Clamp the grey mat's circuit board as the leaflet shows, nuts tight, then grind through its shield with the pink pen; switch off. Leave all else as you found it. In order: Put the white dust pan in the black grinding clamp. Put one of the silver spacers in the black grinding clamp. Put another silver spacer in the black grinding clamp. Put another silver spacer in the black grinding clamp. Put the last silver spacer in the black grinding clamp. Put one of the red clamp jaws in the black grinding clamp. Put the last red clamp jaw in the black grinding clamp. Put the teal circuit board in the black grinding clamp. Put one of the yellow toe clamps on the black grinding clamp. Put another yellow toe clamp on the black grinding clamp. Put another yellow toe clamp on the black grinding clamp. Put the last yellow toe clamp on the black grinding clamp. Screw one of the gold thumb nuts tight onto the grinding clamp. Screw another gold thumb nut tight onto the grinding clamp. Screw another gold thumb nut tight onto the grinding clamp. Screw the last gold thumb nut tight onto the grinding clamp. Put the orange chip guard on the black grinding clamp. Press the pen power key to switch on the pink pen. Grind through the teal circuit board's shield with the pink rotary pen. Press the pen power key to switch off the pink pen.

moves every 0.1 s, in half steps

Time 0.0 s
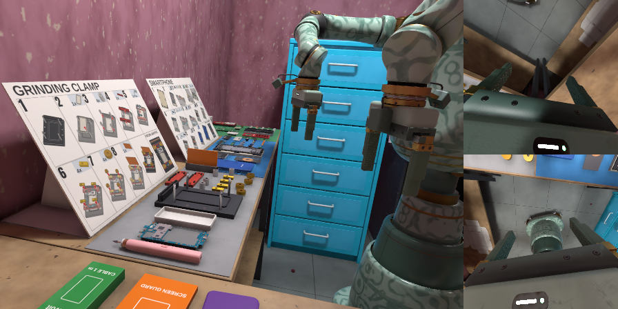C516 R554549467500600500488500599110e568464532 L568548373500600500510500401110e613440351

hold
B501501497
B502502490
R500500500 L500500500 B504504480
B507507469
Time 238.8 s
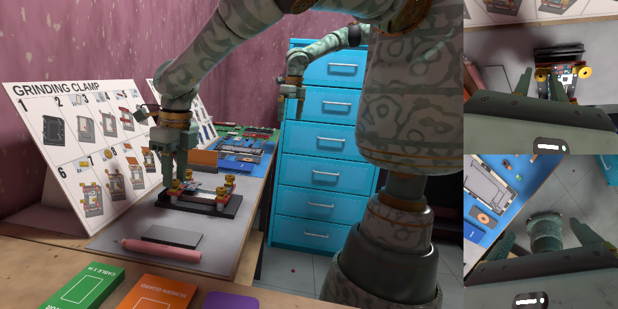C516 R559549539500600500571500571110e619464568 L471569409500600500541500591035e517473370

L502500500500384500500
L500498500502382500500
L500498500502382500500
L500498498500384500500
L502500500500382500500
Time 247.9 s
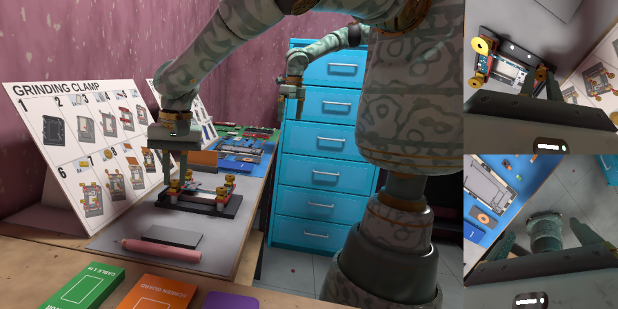C516 R559549539500600500571500571110e619464568 L471569409500600501400500506022e518473370

L502498500500618500500
L502498500498616500500
L502498500498616502500
L502498500500618502500
L502498500500618500500
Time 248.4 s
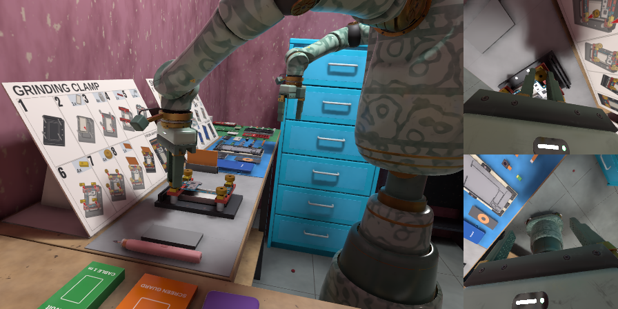C516 R559549539500600500571500571110e619464568 L471569409500600501460499592022e518473370

L502498500500618500500
L502498500500618500500
L502498500500618500500
L502498500500618502500
L502498500500616502500
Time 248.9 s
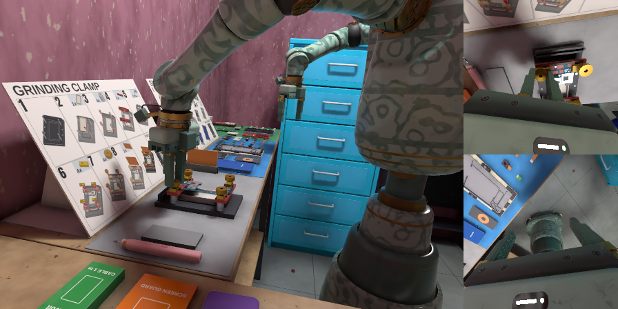C516 R559549539500600500571500571110e619464568 L471569409500600501564500577022e518473370

L502498500500616500500
L502498500498616500500
L502496500498618502500
L502496500500618502500
L502496500500618500500
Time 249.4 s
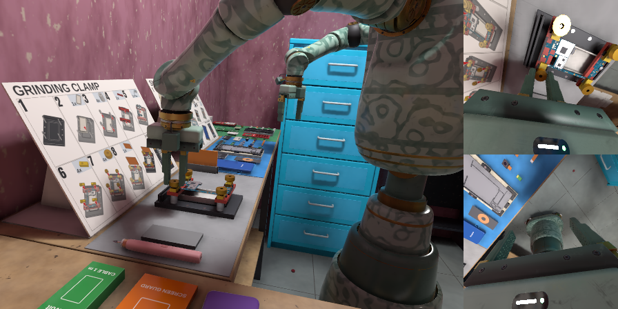C516 R559549539500600500571500571110e619464568 L471569409500600501598501478022e518473370

L502496500500616500500
L502496500500616500500
L502496500500618502500
L502496500500618502500
L502496500498614500500
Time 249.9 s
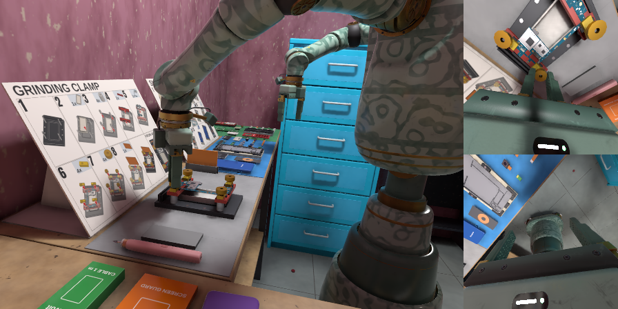C516 R559549539500600500571500571110e619464568 L471569409500600501525501403022e518473370

L502496500498592500500
L502496500500566500500
L502496500500536500500
L502496500500512500513
hold
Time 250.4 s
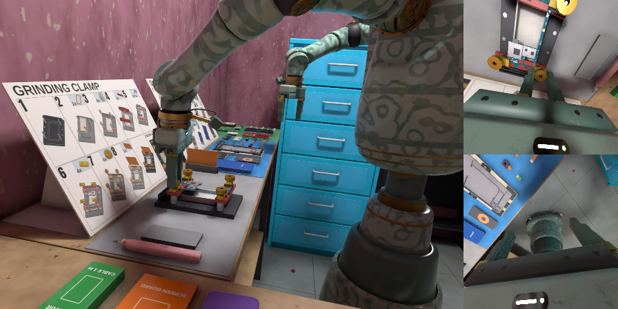C516 R559549539500600500571500571110e619464568 L471569409500600501484501401035e518473370

hold
hold
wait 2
L500500500500452500500
L500500500500404500500
L500500500500384500500
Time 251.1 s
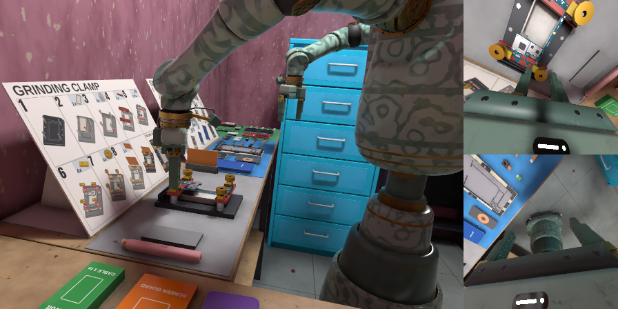C516 R559549539500600500571500571110e619464568 L471569409500600501519501402035e518474370

L500498500500382500500
L502498500500384500500
L502498500500384500500
L500500498500382500500
L500500498500382500500
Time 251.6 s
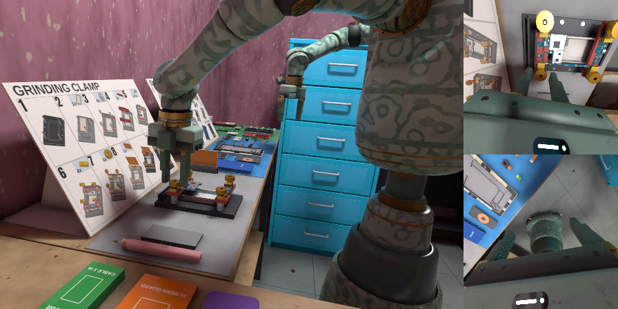C516 R559549539500600500571500571110e619464568 L471569408500600500596500473035e518474370

L500498500500384500500
L502498502500384500500
L502500500500382502500
L500500500500382502500
L500498500502384500500
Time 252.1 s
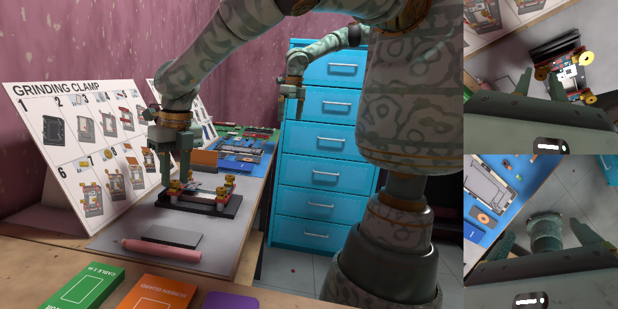C516 R559549539500600500571500571110e619464568 L471569409499600500568500573035e518474370

L502498500502382500500
L500498498500382500500
L500500500500382500500
L502500500500382500500
L502498500500384500500
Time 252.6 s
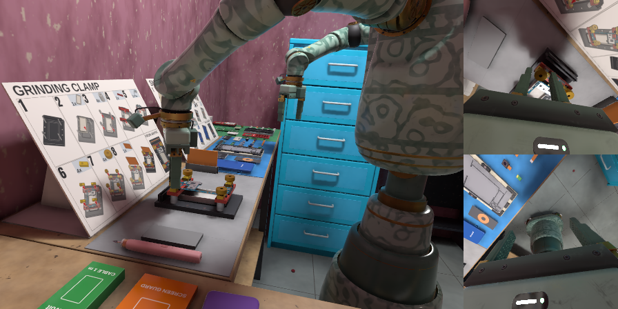C516 R559549539500600500571500571110e619464568 L471569409499600501466499594035e518473370

L500498500500384500500
L500500500502384500500
L500500500502382500500
L500498498500382498500
L502498500500382498500
